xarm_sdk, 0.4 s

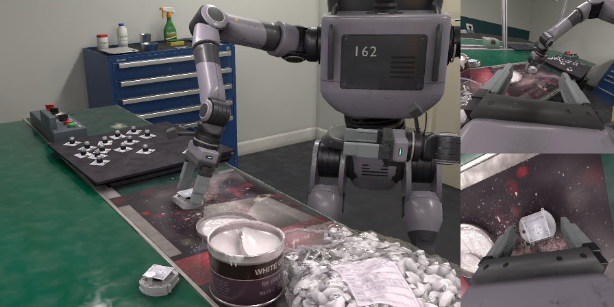R 496 -454 792, 21 -29 -93, -81 -59 0, 91. L 486 -70 939, 3 -100 4, -100 -3 1, 94. Camera 1697 -38 1311, -92 -24 -32, -24 97 -3
right.set_servo_cartesian([496.0, -454.3, 791.7, 179.9, -21.2, -54.2])
right.set_gripper_position(819)
left.set_servo_cartesian([486.3, -70.3, 939.0, 10.8, -87.7, 80.8])
left.set_gripper_position(850)

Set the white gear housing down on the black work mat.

right.set_servo_cartesian([487.4, -442.4, 861.6, 180.0, -21.1, -54.2])
left.set_servo_cartesian([486.3, -70.1, 939.1, 10.5, -87.7, 81.1])
